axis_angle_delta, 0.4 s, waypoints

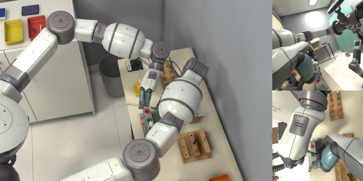R 752 94 923, -77 -40 -51, 21 59 -78, 0, tips 24 47 133, 27 67 136, 9 56 79. L 692 128 934, -42 -43 -80, 35 74 -57, 10, tips 24 -36 133, 26 -80 135, 8 -54 93. Base. Camera 416 -693 2241, 17 56 -81, 94 -34 -3

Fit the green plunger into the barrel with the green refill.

right position: 0.0 0.0 0.0; thumb: 0.1 0.4 -0.1; index: 0.1 -0.7 -0.4; middle: 0.0 0.0 0.1
left position: 0.1 0.1 -0.2; rotation: -0.62 -0.54 0.57 0.1; gripper: 1.0; thumb: 0.0 0.0 0.0; index: 0.0 0.0 0.0; middle: 0.0 0.0 0.0
base: 0.0 0.0 0.0
